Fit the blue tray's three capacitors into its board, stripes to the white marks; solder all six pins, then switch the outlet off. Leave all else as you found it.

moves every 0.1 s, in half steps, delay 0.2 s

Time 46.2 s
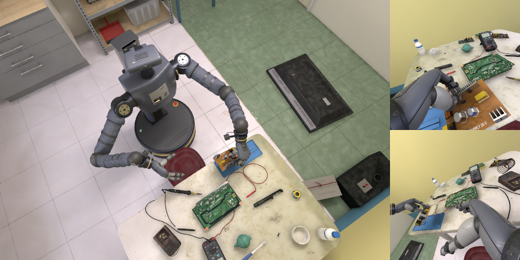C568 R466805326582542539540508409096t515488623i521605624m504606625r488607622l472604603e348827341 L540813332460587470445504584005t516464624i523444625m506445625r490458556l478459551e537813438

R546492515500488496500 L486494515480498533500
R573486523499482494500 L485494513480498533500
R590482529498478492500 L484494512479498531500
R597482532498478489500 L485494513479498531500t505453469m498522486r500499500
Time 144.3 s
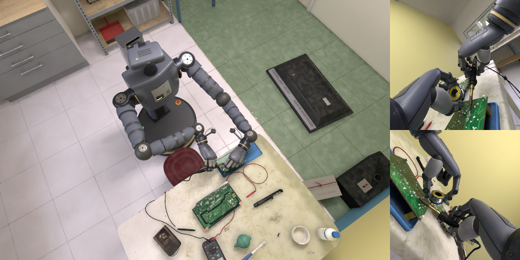C568 R508821326493570429562447442014t515532625i521560626m504561626r488559622l473557609e423790341 L531825328453568444537573557034t515478624i524429625m506428625r490457556l478458551e533827436

hold
hold
hold
hold
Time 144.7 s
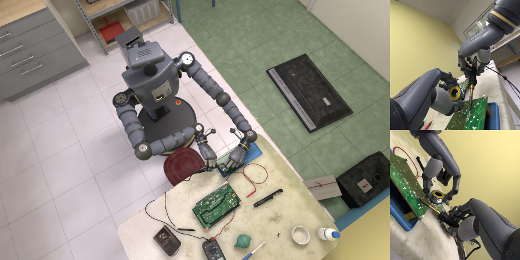C568 R508821326493570429562447442014t515532625i521560626m504561626r488559622l473557609e423790341 L531825328453568444537573557034t515478624i524429625m506428625r490457556l478458551e533827436

hold
hold
hold
hold
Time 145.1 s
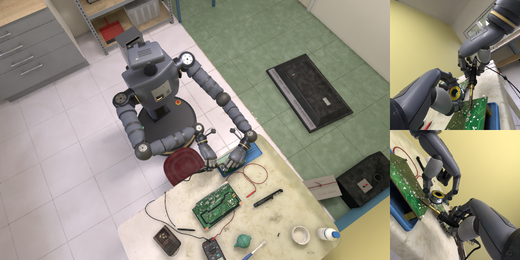C568 R508821326493570429562447442014t515532625i521560626m504561626r488559622l473557609e423790341 L531825328453568444537573557034t515478624i524429625m506428625r490457556l478458551e533827436

hold
hold
R500500500
hold
